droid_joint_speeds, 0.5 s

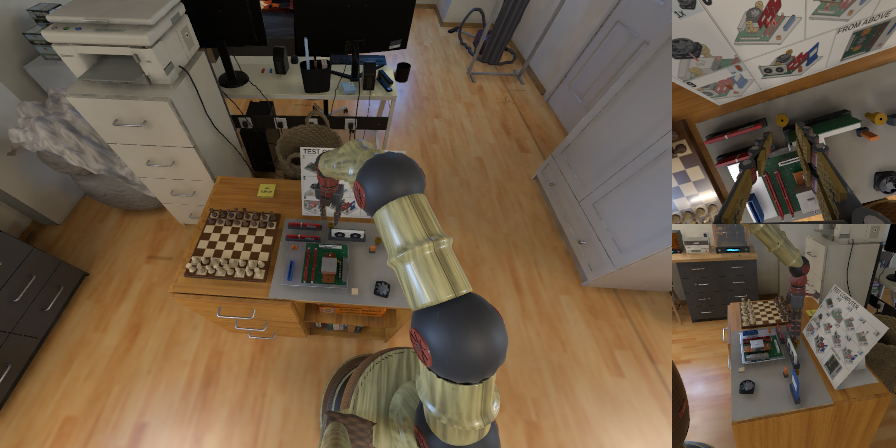R joints -30 34 34 66 0 48 -142, 621 337 120, -1 -1 -100, -14 -99 1, 38. Torso joints 226. Camera 49 209 964, 54 10 -84, 18 -98 0

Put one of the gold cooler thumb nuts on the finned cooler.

[0.00, 0.14, 0.01, -0.08, -0.01, -0.09, -0.43, 0.71, 0.000]
